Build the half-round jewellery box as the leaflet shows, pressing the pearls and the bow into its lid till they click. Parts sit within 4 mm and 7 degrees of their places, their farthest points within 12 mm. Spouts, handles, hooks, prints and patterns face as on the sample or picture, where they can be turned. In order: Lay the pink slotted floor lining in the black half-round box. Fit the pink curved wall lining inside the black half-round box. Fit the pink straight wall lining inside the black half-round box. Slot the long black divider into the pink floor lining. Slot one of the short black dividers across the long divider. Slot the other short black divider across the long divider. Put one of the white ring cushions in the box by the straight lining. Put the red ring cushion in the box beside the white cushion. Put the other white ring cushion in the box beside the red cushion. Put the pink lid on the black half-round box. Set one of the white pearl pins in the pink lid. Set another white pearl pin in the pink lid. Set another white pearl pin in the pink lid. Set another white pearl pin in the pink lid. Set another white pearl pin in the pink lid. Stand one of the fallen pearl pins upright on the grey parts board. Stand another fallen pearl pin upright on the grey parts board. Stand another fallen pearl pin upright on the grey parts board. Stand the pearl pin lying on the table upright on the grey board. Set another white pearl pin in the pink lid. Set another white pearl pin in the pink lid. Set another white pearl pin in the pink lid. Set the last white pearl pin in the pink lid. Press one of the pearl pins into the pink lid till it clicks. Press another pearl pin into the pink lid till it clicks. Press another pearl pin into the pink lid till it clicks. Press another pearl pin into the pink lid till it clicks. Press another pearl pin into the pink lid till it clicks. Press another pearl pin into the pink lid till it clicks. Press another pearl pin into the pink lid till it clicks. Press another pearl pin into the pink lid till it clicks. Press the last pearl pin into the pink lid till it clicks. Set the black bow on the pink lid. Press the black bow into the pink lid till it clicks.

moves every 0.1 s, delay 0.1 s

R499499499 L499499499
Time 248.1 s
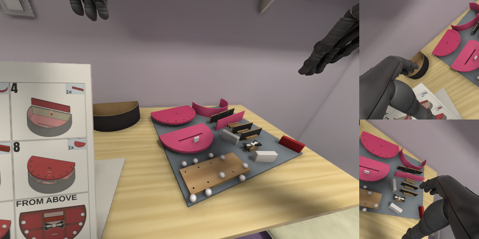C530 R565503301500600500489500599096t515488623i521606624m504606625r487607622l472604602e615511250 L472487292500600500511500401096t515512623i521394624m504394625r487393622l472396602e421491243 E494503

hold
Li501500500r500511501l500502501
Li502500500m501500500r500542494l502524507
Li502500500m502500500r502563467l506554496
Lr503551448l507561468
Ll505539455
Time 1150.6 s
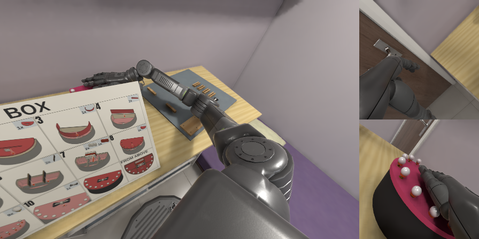C550 R429603365456589492412455486028t555604574i526641600m504653602r483642601l460623585e540585341 L332542258501600499535499406096t515513623i523396625m506394626r490460566l479461559e387535192 E453543

R497498482500513501500
R497506486500511501500
R498511492500507501500
R499510497
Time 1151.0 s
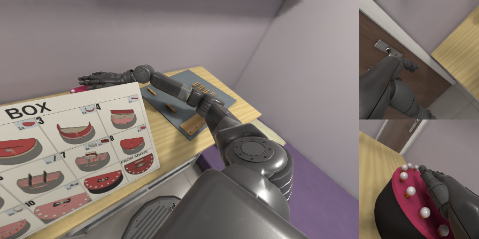C550 R427601360454589500411454500028t555604575i526641600m504653602r483642601l460623585e545584342 L332542257501600499535499406096t515513623i523396625m506394626r490460566l479461559e386535192 E453543

R501510499 L501499500
R501509499
R502512499
R501516500
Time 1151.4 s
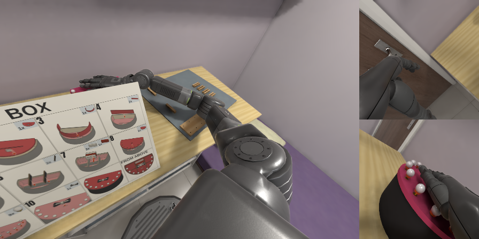C550 R427604359453588501412453502028t555604574i526641600m504653602r483642601l460623585e546585341 L332542258501600499535499406096t515513623i523396625m506394626r490460566l479461559e386535192 E453543

R501517500
R501519500
R501514500
R501507500
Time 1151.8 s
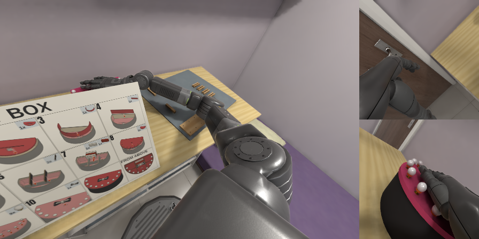C550 R426605360454589501411454502028t555604574i526641600m504653602r483642601l460623585e544586342 L332543258501600499535499406096t515513623i523396625m506394626r490460566l479461559e386535193 E453543

R501498499
R501489499
R501483499
R501481499
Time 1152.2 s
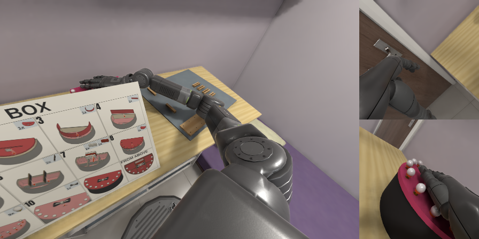C550 R427604359455589501411455502028t555604574i526641600m504653602r483642601l460623585e545585341 L332543258501600499535499406096t515513623i523396625m506394626r490460566l479461559e387535192 E453543

R501488499
R501495499
hold
hold
